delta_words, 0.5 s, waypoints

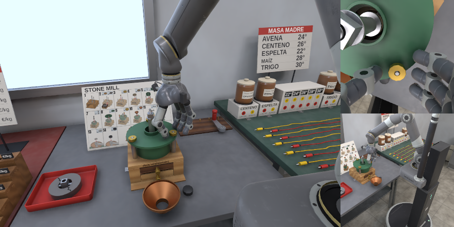R -1 347 578, 0 100 0, 79 0 62, 45, tips 0 -35 176, 30 32 178, 0 33 179, -30 32 178. Base. Camera 533, -1 44 90, 100 3 0

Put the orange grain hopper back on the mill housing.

R left 9 up 59 near 35 ccw 25 open 70t500461500i500541500m500539499r500540500 B500500500
